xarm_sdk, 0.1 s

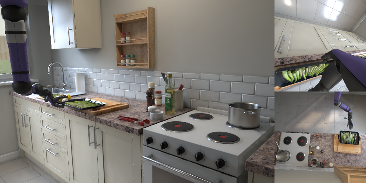R 384 283 1001, 95 -26 -14, 7 65 -76, 93, tips 15 -10 122, 21 104 119, 4 105 123, -13 106 120, -28 101 98. Base. Camera -431 -1297 1345, 70 69 -16, 70 -71 -2
arm.set_servo_cartesian([384.1, 282.8, 1001.4, -100.3, 39.6, -112.1])
arm.set_gripper_position(850)
arm.move_thumb(15.4, -10.0, 121.9)
arm.move_index(21.1, 103.6, 119.0)
arm.move_middle(4.0, 104.9, 122.9)
arm.move_ring(-12.5, 105.7, 119.6)
arm.move_little(-28.4, 101.5, 98.5)
base.move(0.0, 0.0, 0.0)

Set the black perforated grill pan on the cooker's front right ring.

arm.set_servo_cartesian([387.0, 281.0, 994.4, -96.3, 31.0, -107.2])
arm.move_thumb(15.4, -10.0, 122.0)
arm.move_index(21.1, 103.7, 118.6)
arm.move_middle(4.1, 105.1, 122.9)
arm.move_ring(-12.5, 105.7, 119.7)
arm.move_little(-28.4, 101.5, 98.1)
base.move(0.0, 0.1, 0.0)
